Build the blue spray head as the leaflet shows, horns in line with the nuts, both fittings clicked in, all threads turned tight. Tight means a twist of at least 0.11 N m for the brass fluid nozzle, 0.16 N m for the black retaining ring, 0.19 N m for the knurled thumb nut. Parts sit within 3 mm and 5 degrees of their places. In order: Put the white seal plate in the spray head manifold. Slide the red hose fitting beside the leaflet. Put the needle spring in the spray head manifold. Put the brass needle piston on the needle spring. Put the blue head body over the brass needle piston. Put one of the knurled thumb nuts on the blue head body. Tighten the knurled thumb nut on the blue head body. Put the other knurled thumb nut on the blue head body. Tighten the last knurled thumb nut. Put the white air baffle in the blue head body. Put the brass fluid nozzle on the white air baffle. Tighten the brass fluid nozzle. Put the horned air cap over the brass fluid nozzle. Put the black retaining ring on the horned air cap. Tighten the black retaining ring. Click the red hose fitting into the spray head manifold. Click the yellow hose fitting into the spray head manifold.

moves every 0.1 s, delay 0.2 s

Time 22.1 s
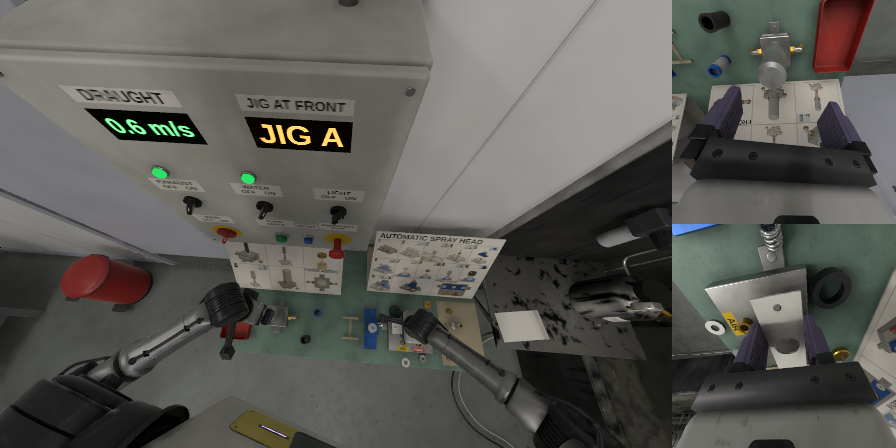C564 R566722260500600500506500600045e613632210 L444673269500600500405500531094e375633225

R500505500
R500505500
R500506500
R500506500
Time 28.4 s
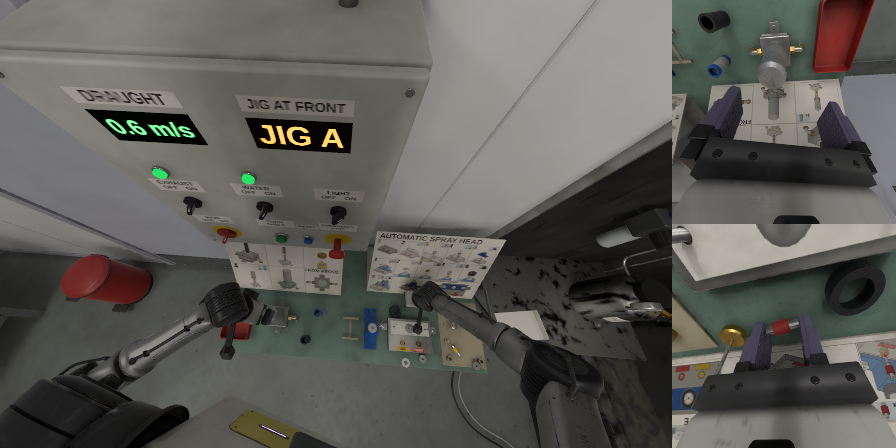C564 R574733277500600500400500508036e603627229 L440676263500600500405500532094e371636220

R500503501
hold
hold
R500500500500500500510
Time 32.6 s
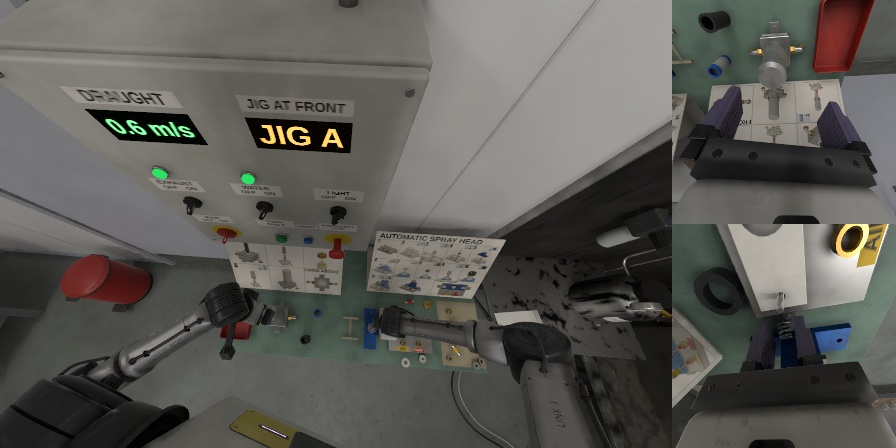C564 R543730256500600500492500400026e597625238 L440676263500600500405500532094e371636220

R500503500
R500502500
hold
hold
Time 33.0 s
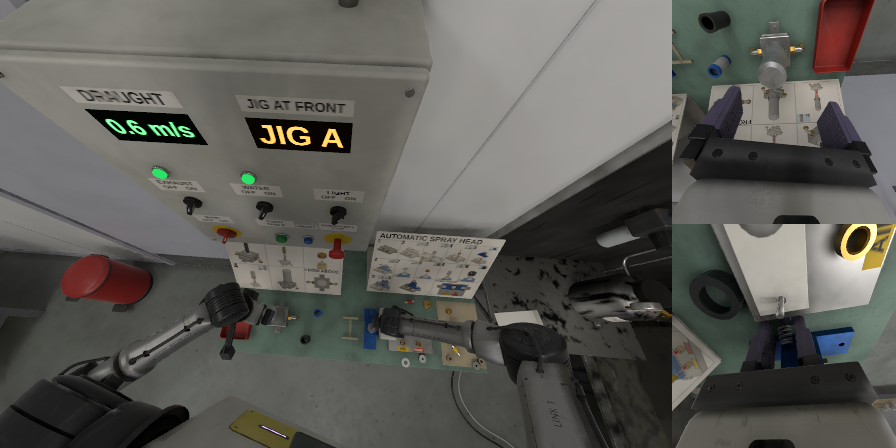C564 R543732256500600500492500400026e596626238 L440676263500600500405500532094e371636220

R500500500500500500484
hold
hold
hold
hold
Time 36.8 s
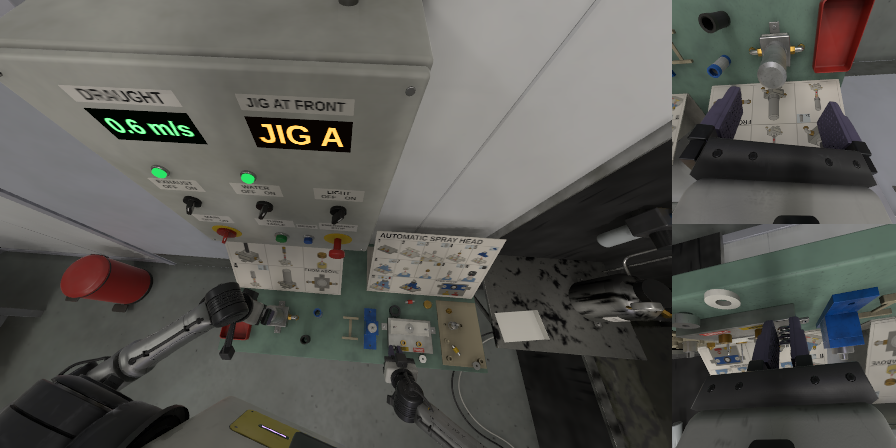C564 R555725242504579561400500507016e604638174 L444673270500600500405500531094e375633225

hold
hold
R500501499500500500514
hold
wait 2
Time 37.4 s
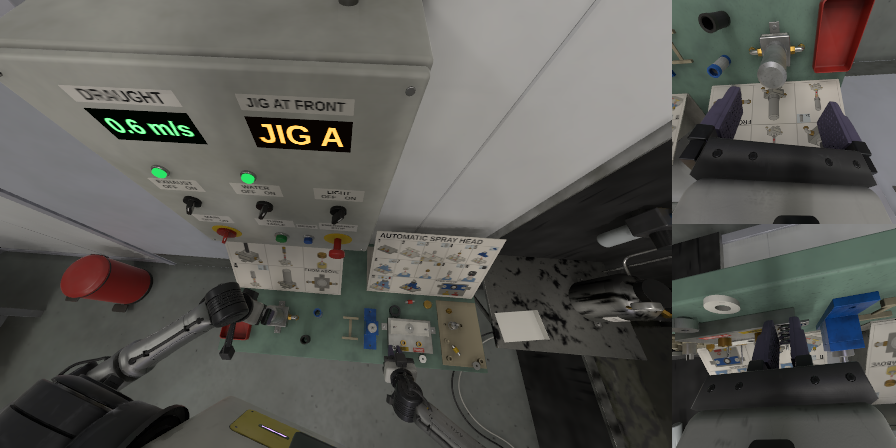C564 R555726242504579561400500507016e603639174 L444673270500600500405500531094e375633225

hold
hold
hold
R500498501498500500500
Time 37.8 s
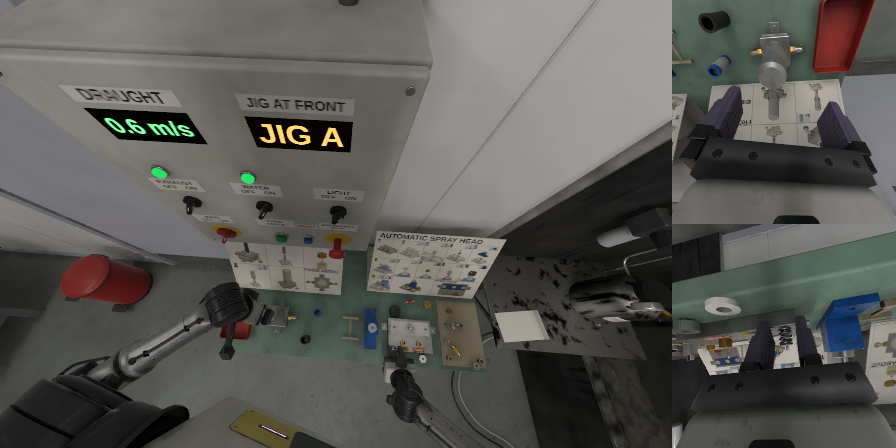C564 R555726242504579561400500507030e603639174 L444673269500600500405500531094e375633225

R501497501496500500500
R501497502490501500500
R501497502483500501500
R500498503476500502500
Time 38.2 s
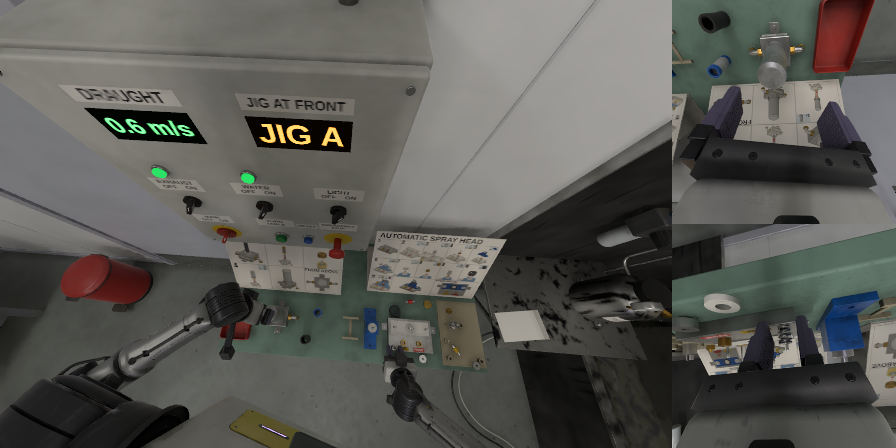C564 R555726242504581559400500507030e604638175 L444673269500600500405500531094e375633225

R500499503471500502500e512495541
R499499502470500502500
R499498502473500502500
R499498500479500502500
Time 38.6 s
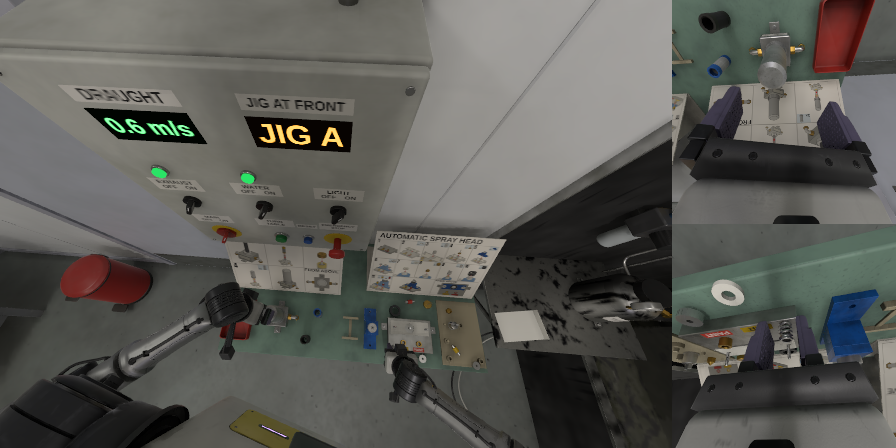C564 R555725243503595531400500508030e609637187 L444673269500600500405500531094e375633225

R499498500487500502500
R500499500494499501500
hold
hold
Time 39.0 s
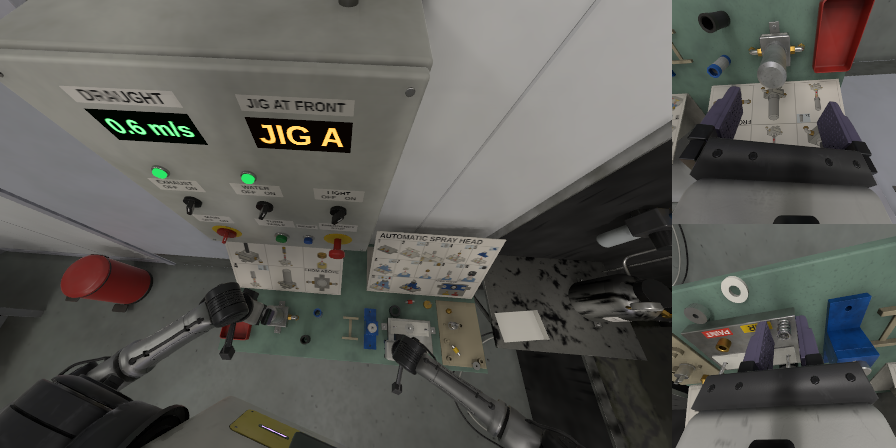C564 R555724244500600502400500507030e609636198 L444673270500600500405500531094e375633225

R500502500500501500496
R500503500
R500504499500500499500
R500504499
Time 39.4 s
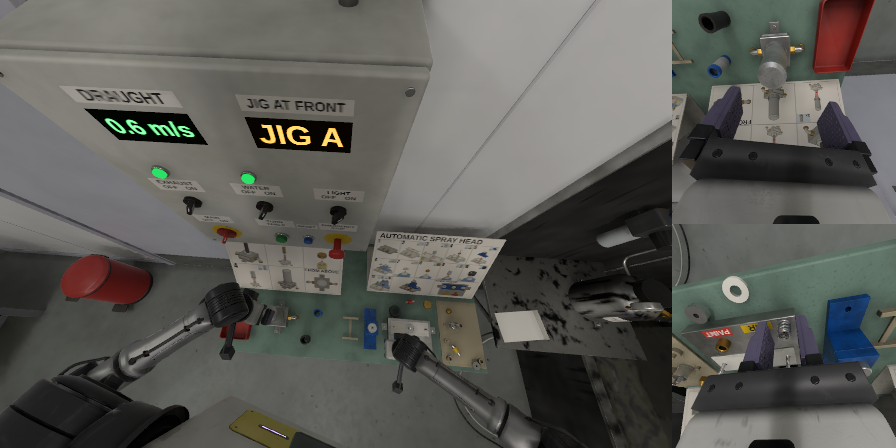C564 R555724244500600500400500507030e609637198 L444673269500600500405500531094e375633225

hold
hold
R500500500500500500484
hold
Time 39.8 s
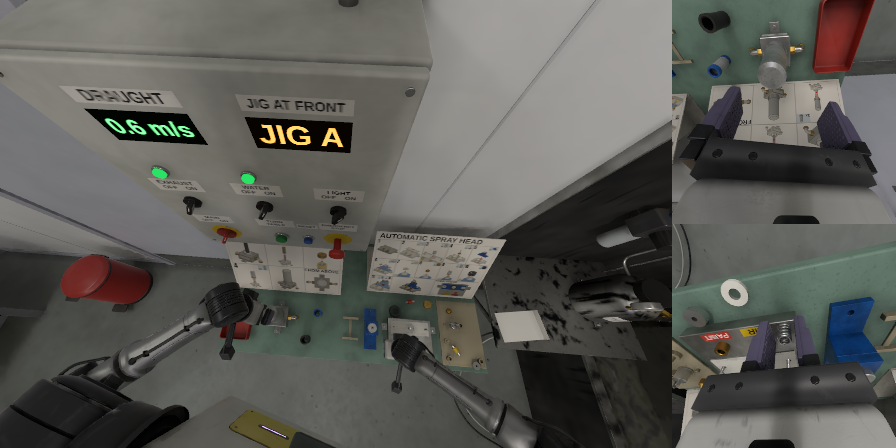C564 R555726243500600500400500507026e608637198 L444673269500600500405500531094e375633225

hold
hold
hold
R500500500500500500494
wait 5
R501495501
R504489504
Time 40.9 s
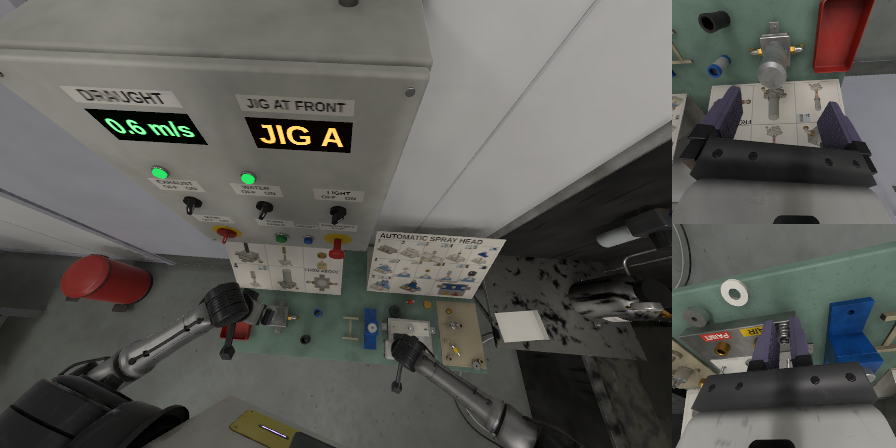C564 R555726243500600500400500507016e608637198 L444673269500600500405500531094e375633225

R513484512
R522483520
R530487529
R533494531e512487516
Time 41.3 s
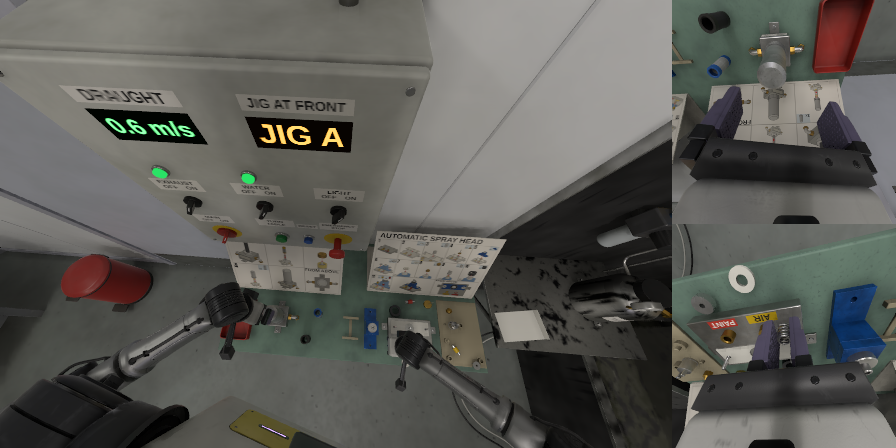C564 R559721247501600500400501507016e611635199 L444673269500600500405500531094e375633225

R528501527
R520506519
R510508509
R503506503
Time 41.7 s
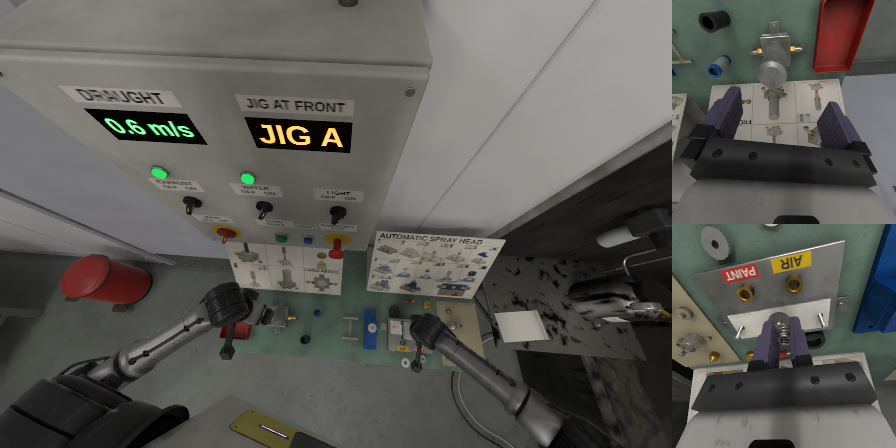C564 R571719258500600500400500507016e615630204 L444673270500600500405500531094e375633225

R500503501
hold
hold
hold
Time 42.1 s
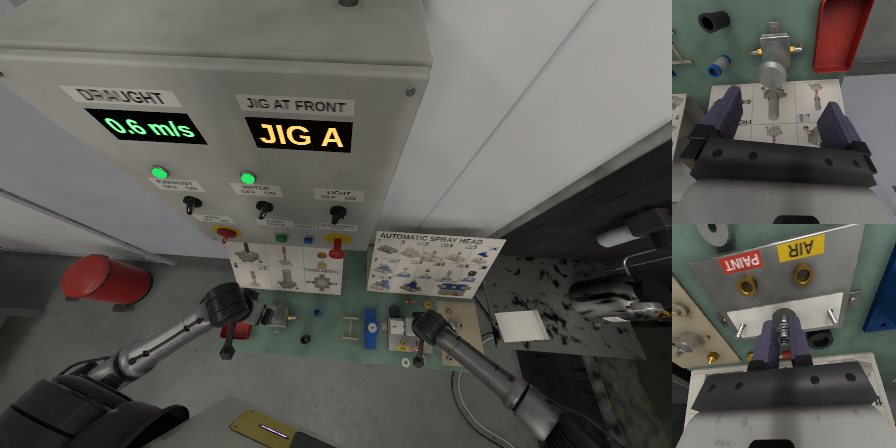C564 R572721260500600500400500507016e615631206 L444673270500600500405500531094e375633225

R500501499
R500503499500500501500
R500505499
R500506500
R501506500
R501506500
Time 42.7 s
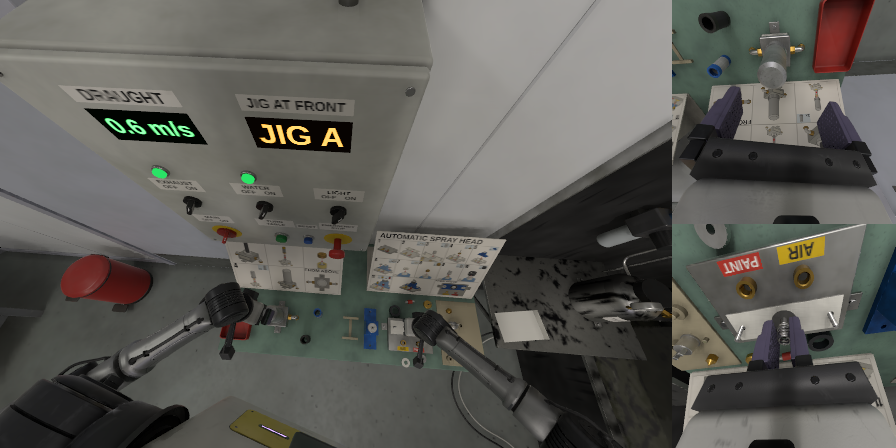C564 R572722259500600500400500507016e614631206 L444673269500600500405500531094e375633225

R500506500
R500506500
R500504500
hold
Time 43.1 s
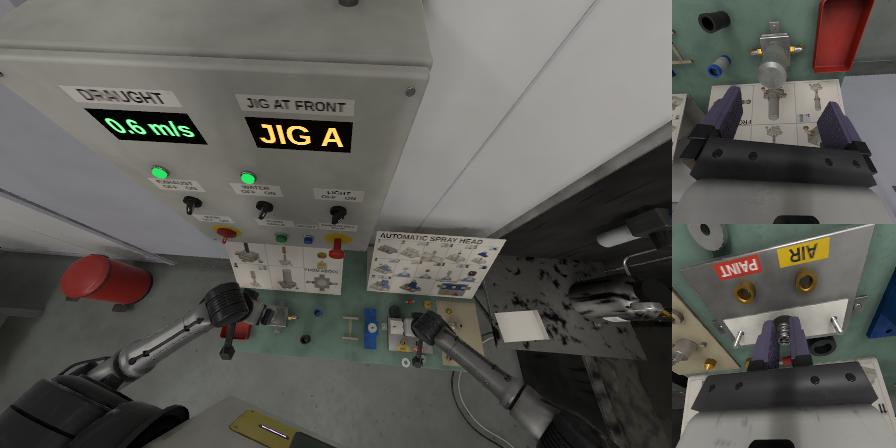C564 R572725259500600500400500507016e613632206 L444673269500600500405500531094e375633225

R500500500
hold
hold
hold
hold
hold
R500500501500500500510
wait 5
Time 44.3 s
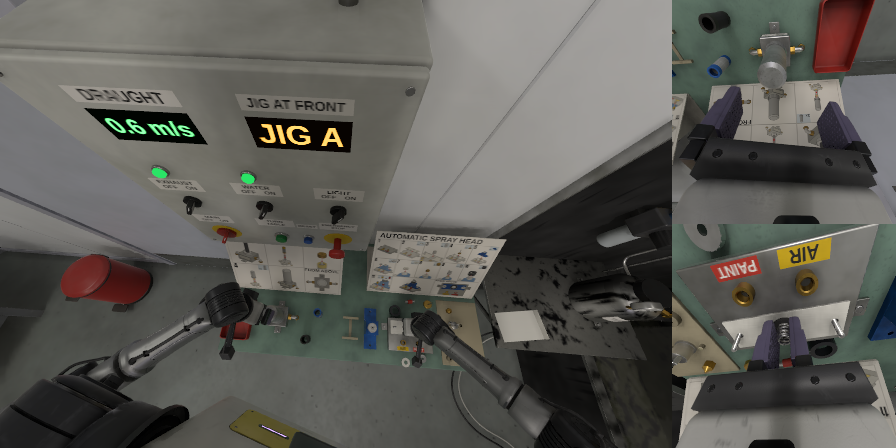C564 R572726259500600500400500507016e613632206 L444673269500600500405500531094e375633225

hold
hold
R500494500
R501486501
R506478505
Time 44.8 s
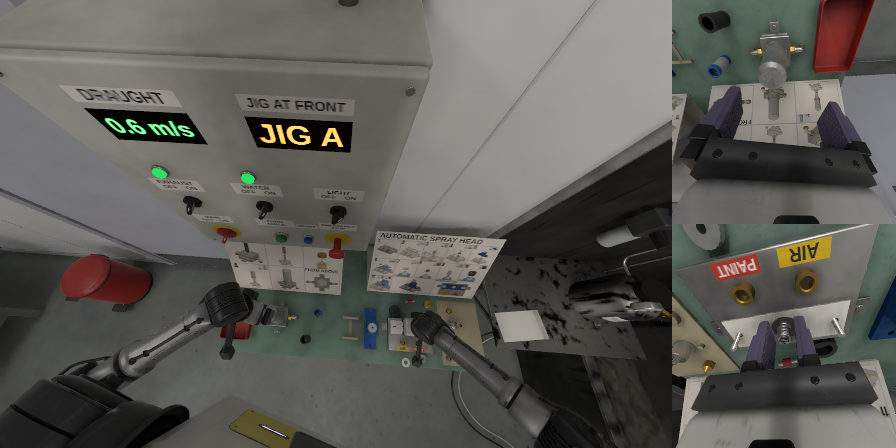C564 R572726260500600500400500507026e613632206 L444673270500600500405500531094e375633225

R512474512
R522477523
R530482531500500499516
R535486535
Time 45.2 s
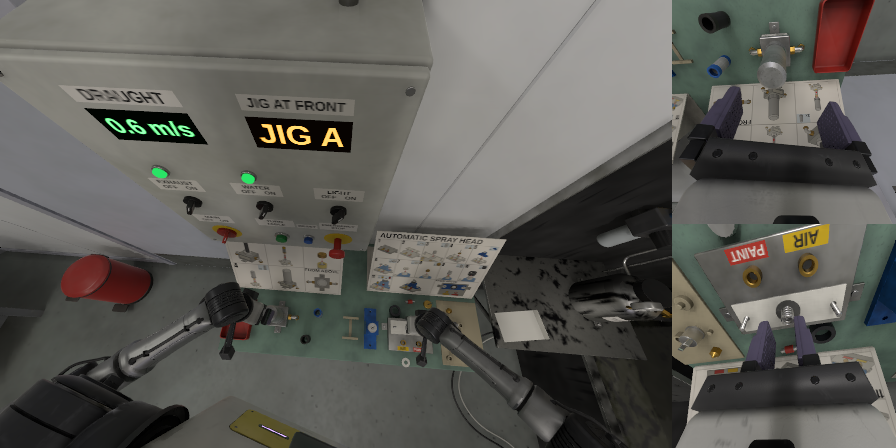C564 R575718262500600500400500507026e617629206 L444673269500600500405500531094e375633225

R534489535
R528496528
R519501520
R510505510
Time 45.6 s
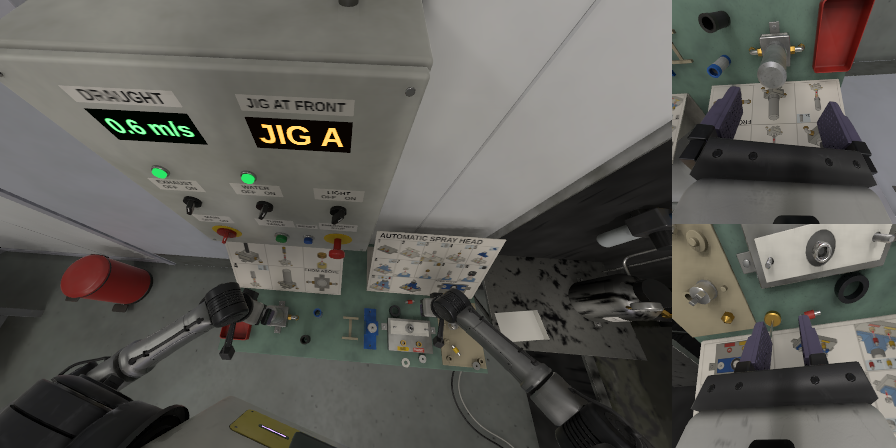C564 R588711275500600500400500507040e619624212 L444673269500600500405500531094e375633225

R503505503
R500504500
hold
hold
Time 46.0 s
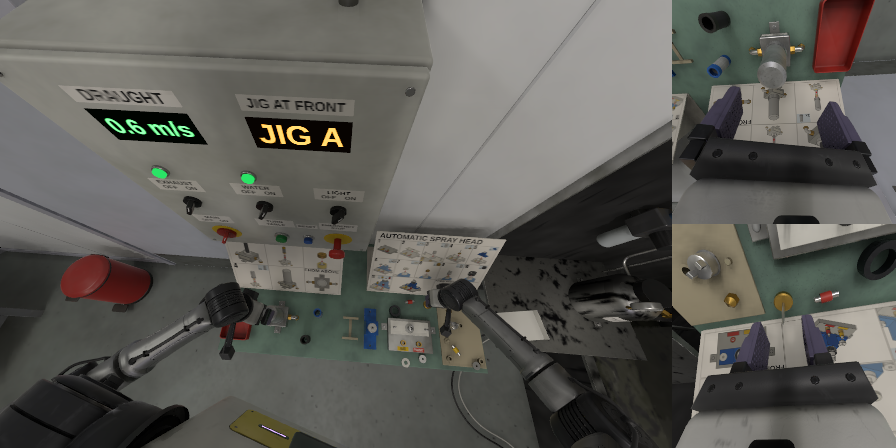C564 R593712281500600500400500507042e618624216 L444673270500600500405500531094e375633225

hold
R500503500500500500496
R501508499
R501516499
R501522499e491507507
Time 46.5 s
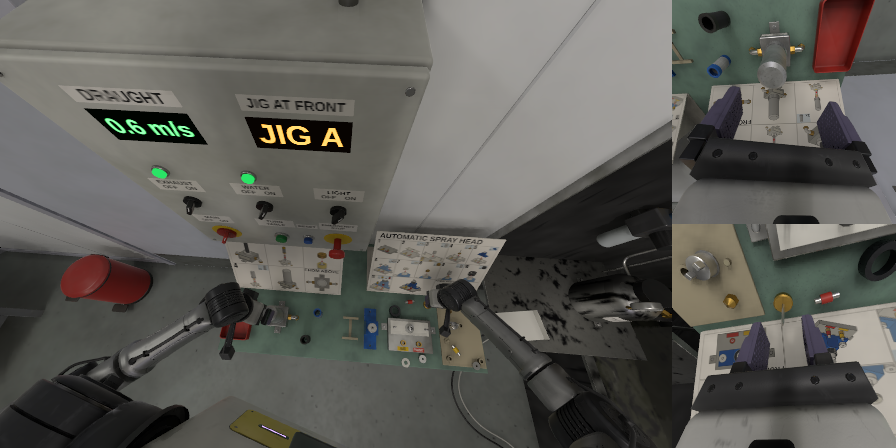C564 R593713281500600500400500507042e618625216 L444673269500600500405500531094e375633225

R499526500
R500526501500500500500
R500524500
R500518499
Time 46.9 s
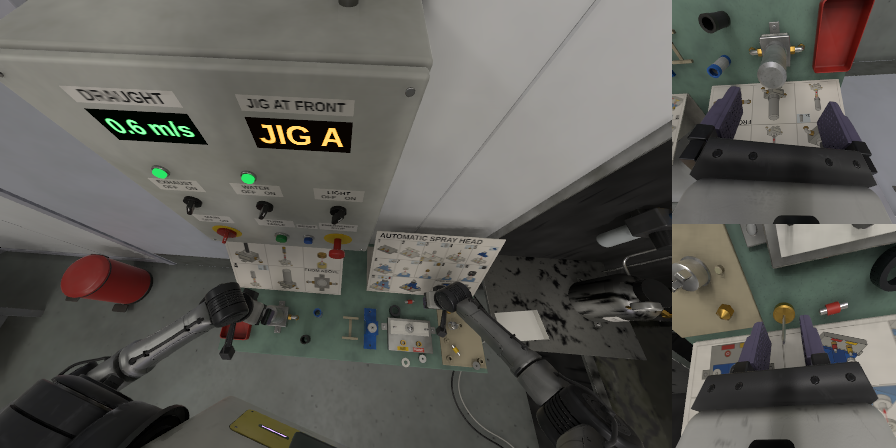C564 R590724274500600500400500508038e610630211 L440676263500600500405500532094e371636220

R500511499
R500506500
hold
hold
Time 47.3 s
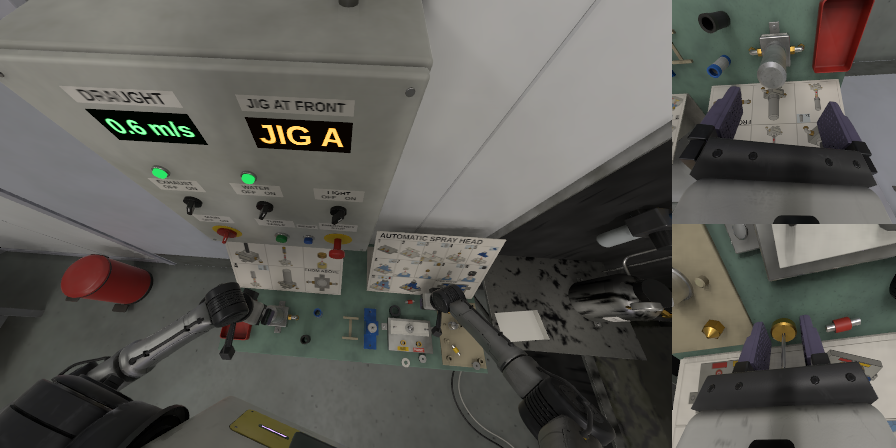C564 R590732273500600500400500508038e605634212 L440676263500600500405500532094e371636220

R501500500500500500482
R501500500
hold
hold
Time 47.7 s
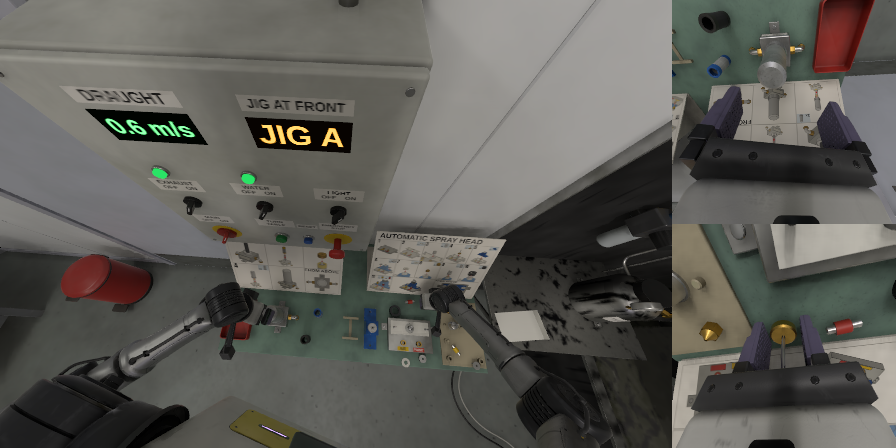C564 R590733273500600500400500508038e605634213 L440676263500600500405500532094e371636220

hold
hold
hold
hold
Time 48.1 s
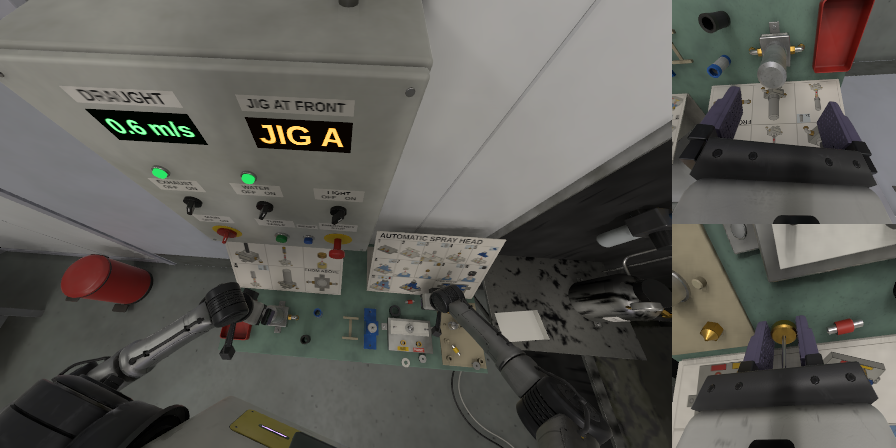C564 R590733273500600500400500508030e605634213 L440676263500600500405500532094e371636220

R498495499
R496489496
R490483489
R482479481
R474478474
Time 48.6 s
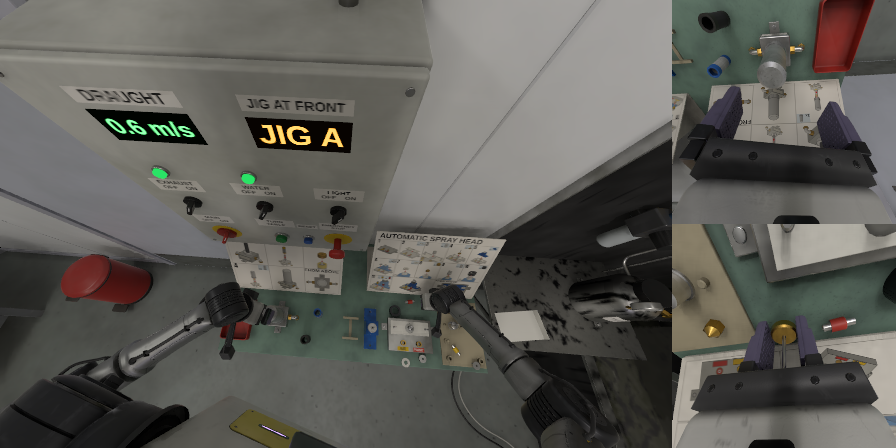C564 R589730272500600500400500508029e606633211 L440676263500600500405500532094e371636220

R469479470
R468483469
R470487470e505499485
R476494477
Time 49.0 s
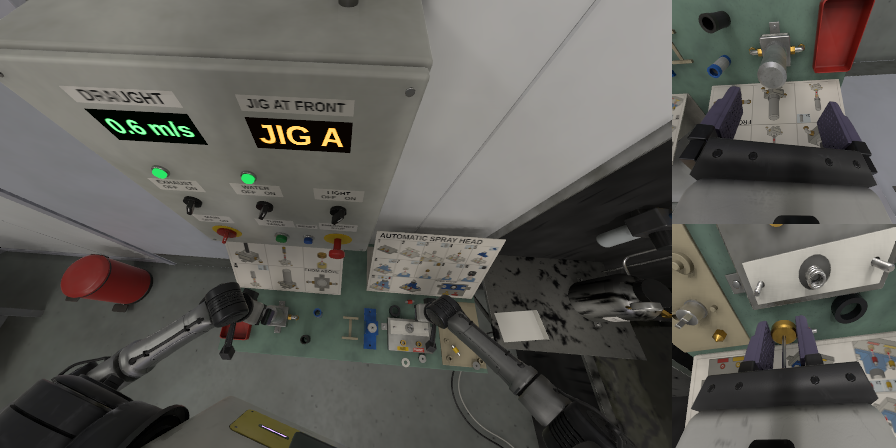C564 R577721262500600500400500508029e612631203 L440676263500600500405500532094e371636220

R484501485
R492505492
R496505497
R500503500
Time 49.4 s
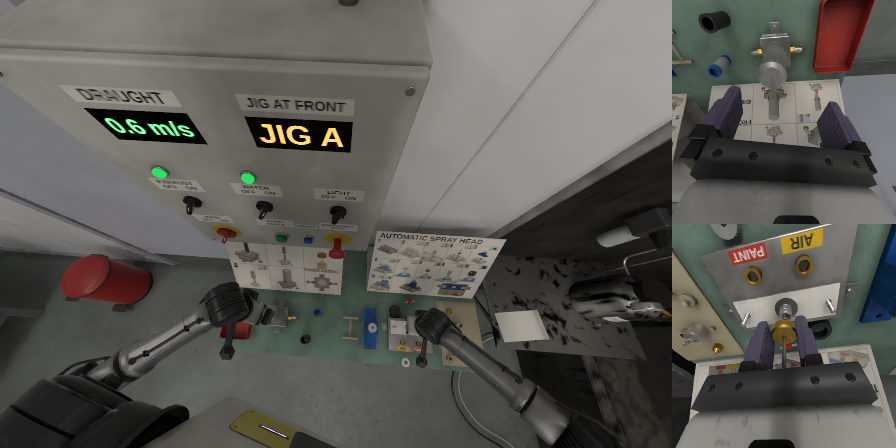C564 R573717260500600500400500507029e617629205 L444673270500600500405500531094e375633225

hold
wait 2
R500501500
R501502500
R501504500
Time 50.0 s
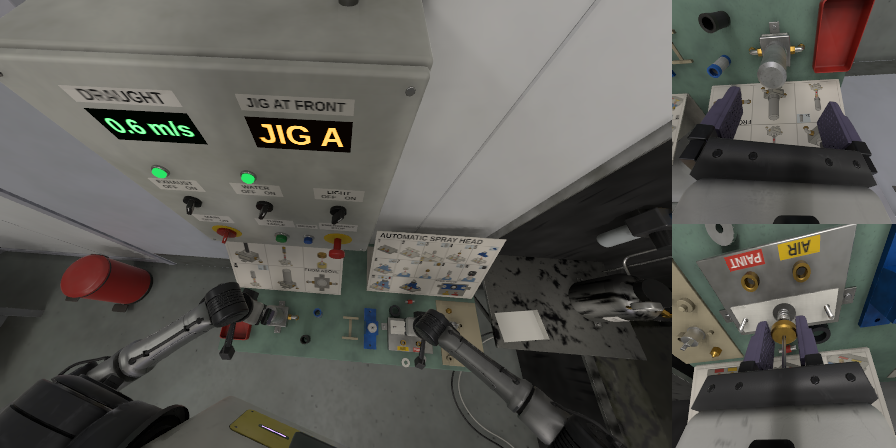C564 R572718260500600500400500507029e616629205 L444673269500600500405500531094e375633225

R500505500
R500505500
R500504500
R500504500
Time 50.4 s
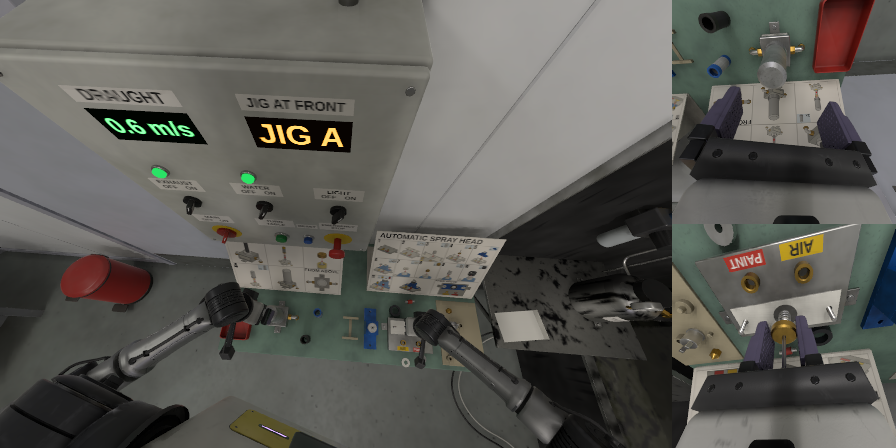C564 R573719260500600500400500507029e616630205 L444673269500600500405500531094e375633225

R500505500
R500504500
hold
hold
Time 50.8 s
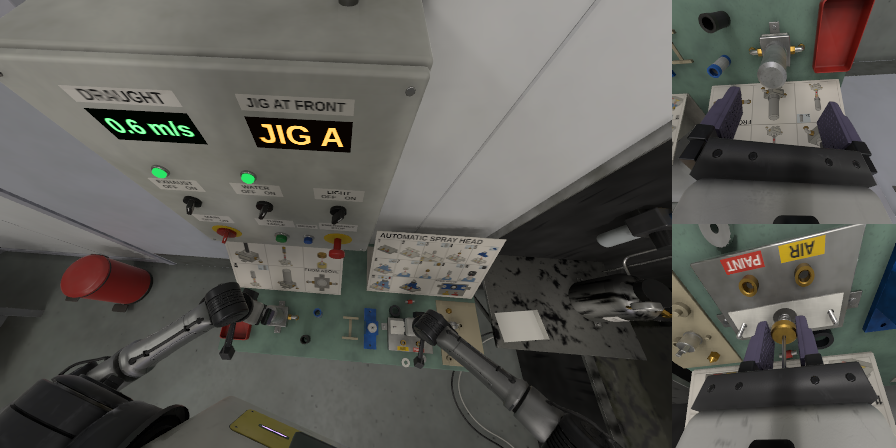C564 R573721260500600500400500507029e615631205 L444673269500600500405500531094e375633225

R500500500500500500510
hold
hold
hold
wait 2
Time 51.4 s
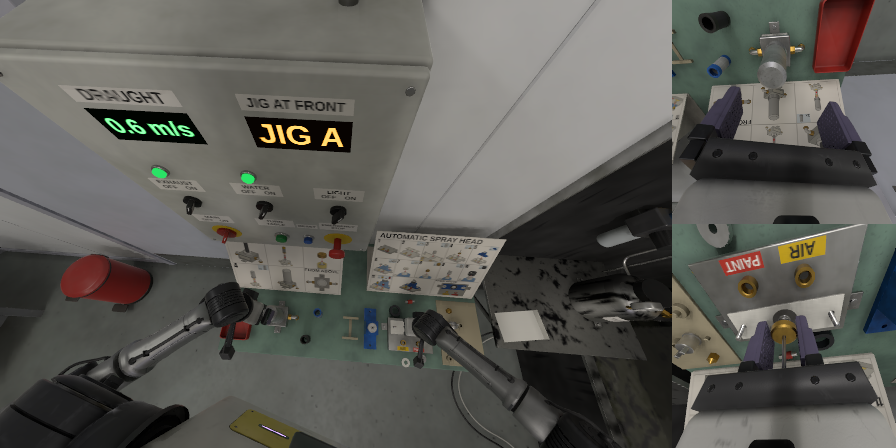C564 R573722260500600500400500507035e614631205 L444673269500600500405500531094e375633225

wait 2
R500494500
R500485500
R500472500
R500463500
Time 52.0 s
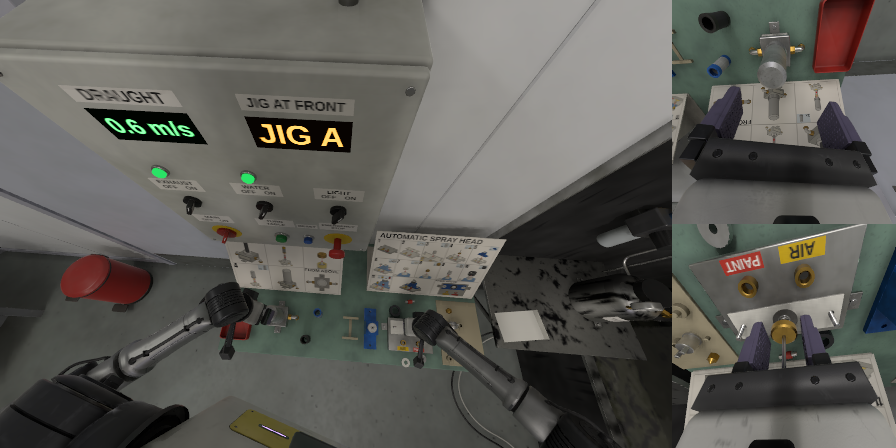C564 R572721259500600500400500507039e615631205 L444673270500600500405500531094e375633225

R497459500
R491463500e511488501
R477476500e500499507
R464490501500500500521e488511512
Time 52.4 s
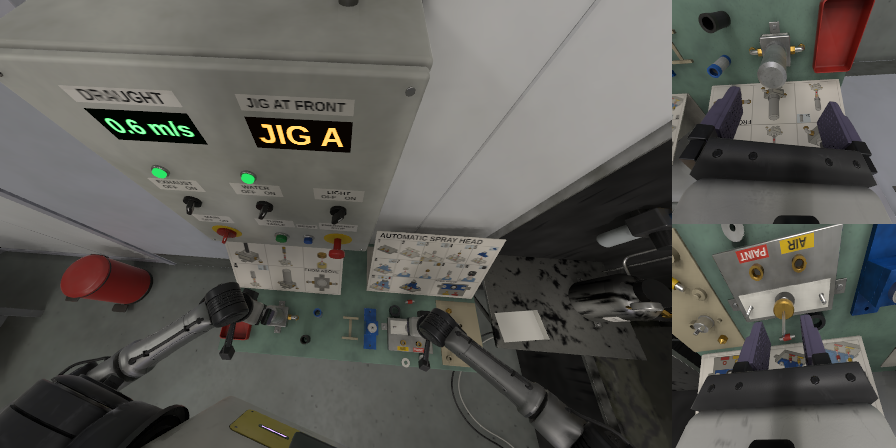C564 R572707260500600500400500507039e620626203 L444673269500600500405500531094e375633225

R451501500
R445508500
R446512500
R451513501
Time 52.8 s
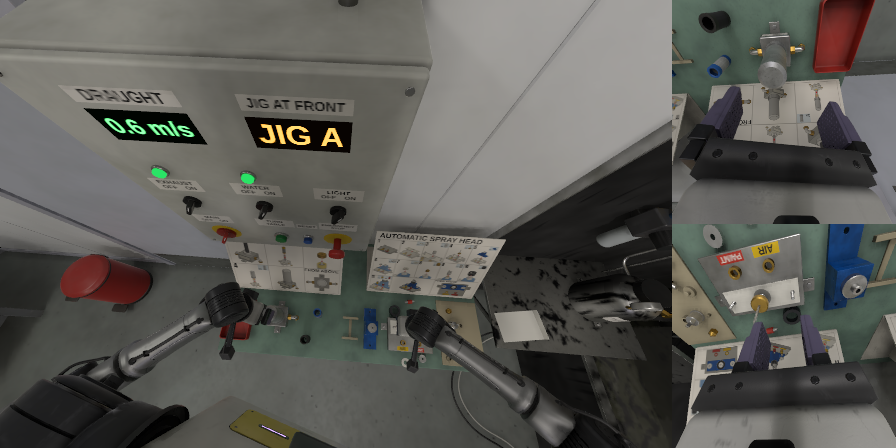C564 R559701260500600500400500507039e616629208 L444673270500600500405500531094e375633225

R463516500
R477517500
R491514500
R498509500
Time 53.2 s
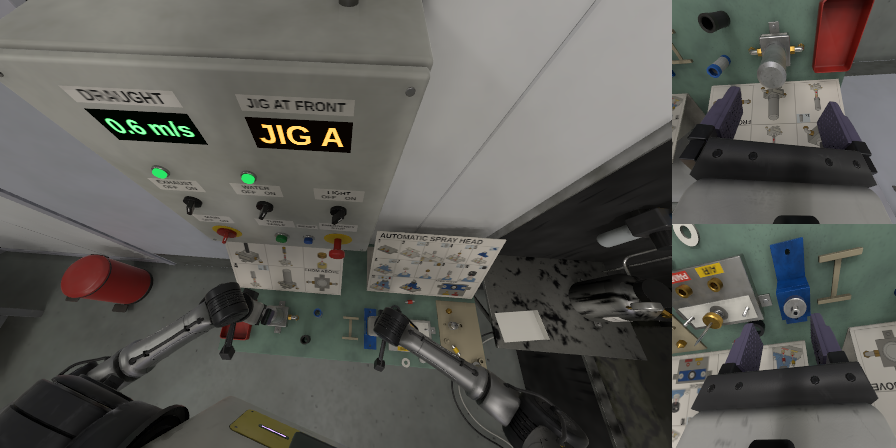C564 R538706260500600500400500507060e602639213 L443673270500600500405500531094e375633225

R500504500
hold
hold
R500504500
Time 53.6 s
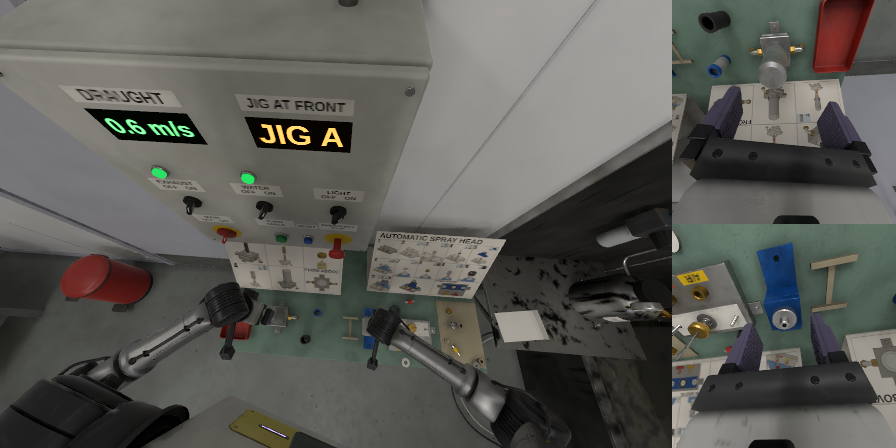C564 R536711260500600500400500507060e599641213 L444673269500600500405500531094e375633225

R500510500
R499518499
R499523499e494503502
R500524499
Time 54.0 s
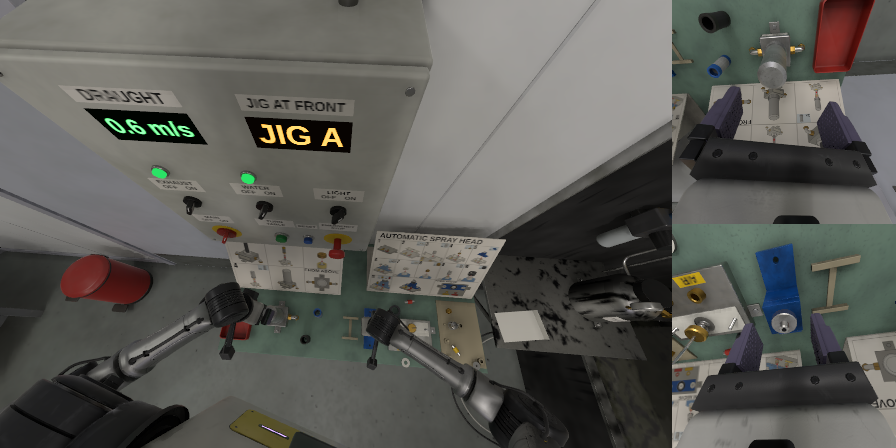C564 R536714260500600500400500507060e598642213 L444673269500600500405500531094e375633225

R501520501
R500513500
R500507500
hold
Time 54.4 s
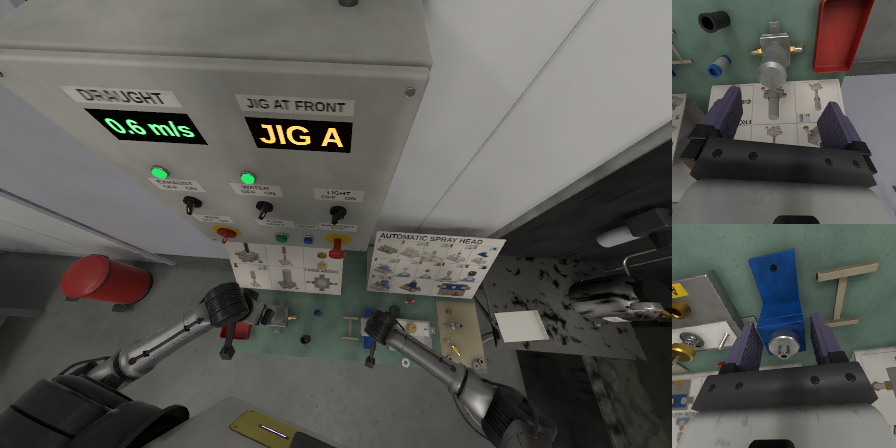C564 R536723260500600500400500507060e595644214 L444673269500600500405500531094e375633225

R500501500
R500500500500500501474
hold
hold
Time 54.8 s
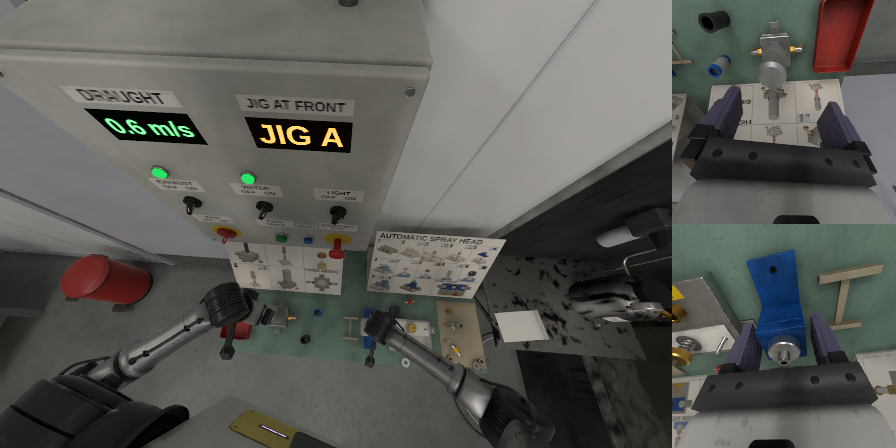C564 R536724260500600500400500507060e594644214 L444673270500600500405500531094e375633225

R500500500
hold
hold
hold
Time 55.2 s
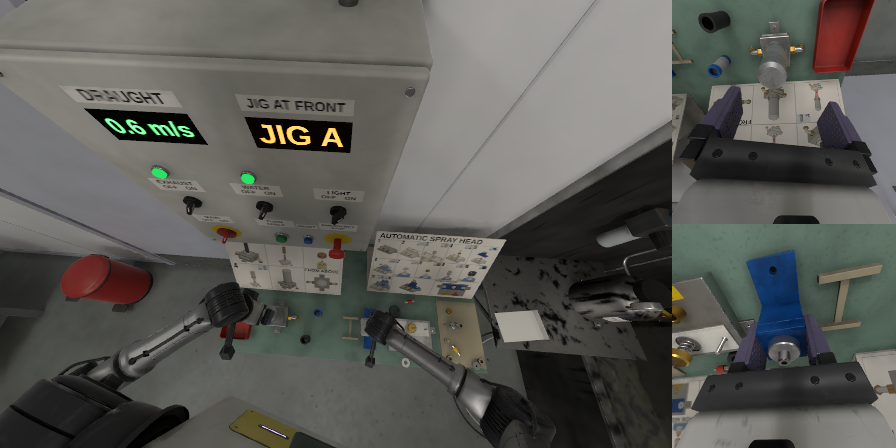C564 R536724260499600500400499507046e595644214 L444673269500600500405500531094e375633225

hold
R500494500
R500486500500499500500
R504473500500496500500
R509463501500490500500
R519459501500477500500
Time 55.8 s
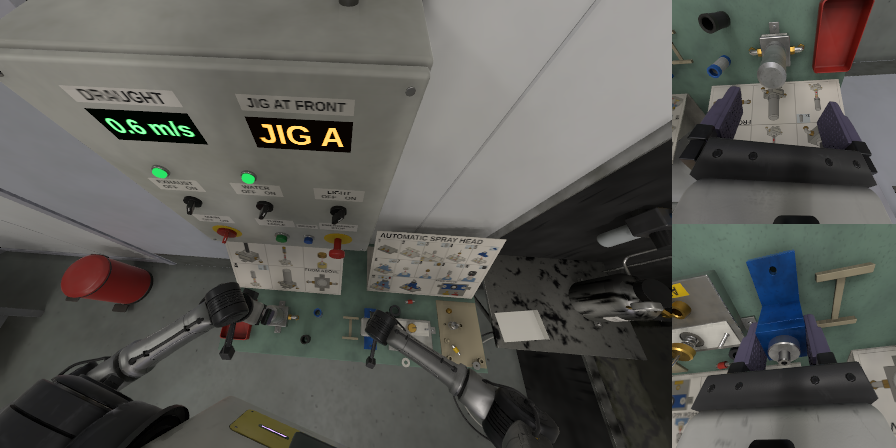C564 R536720259499600500400499506046e596643213 L444673269500600500405500531094e375633225

R529461501500465499500
R537462501500456499500e542461512
R540463500500451500500e542456510
R542466500500449500500e540454505
